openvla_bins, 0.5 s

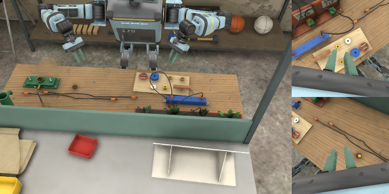R -384 -221 1729, 38 86 35, -76 50 -41, 21. L 152 -216 1702, -36 80 47, -65 -58 49, 21. Base. Camera 1398, -1 -64 -77

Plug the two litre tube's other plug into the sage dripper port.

128 128 128 128 128 128 48 128 128 128 128 128 128 48 128 59 129
